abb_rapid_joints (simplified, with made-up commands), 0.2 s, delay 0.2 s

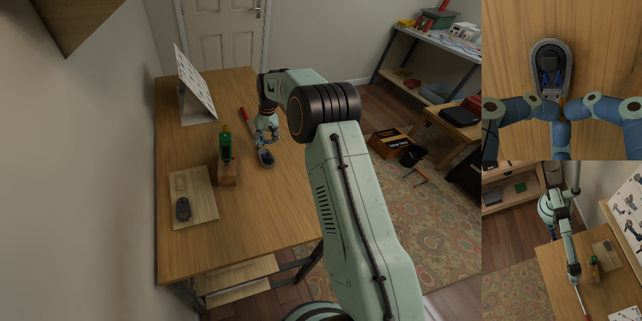R joints 6 51 60 1 65 -66, 633 -72 104, -3 0 -100, 50 86 -1, 5, tips 0 -10 132, 10 5 132, -9 5 132. Torso joints 302. Base. Head -16 48. Camera 46 189 702, 64 -18 -74, -27 -96 0
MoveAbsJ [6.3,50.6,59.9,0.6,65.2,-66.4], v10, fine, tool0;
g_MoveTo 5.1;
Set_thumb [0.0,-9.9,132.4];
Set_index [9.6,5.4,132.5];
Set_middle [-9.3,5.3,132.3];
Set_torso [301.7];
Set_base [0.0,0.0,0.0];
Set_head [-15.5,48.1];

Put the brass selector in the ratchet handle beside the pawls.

MoveAbsJ [7.3,58.2,52.9,0.2,64.4,-67.2], v200, fine, tool0;
g_MoveTo 0.0;
Set_thumb [0.0,-6.9,130.6];
Set_index [4.9,3.0,129.6];
Set_middle [-4.9,2.8,129.5];
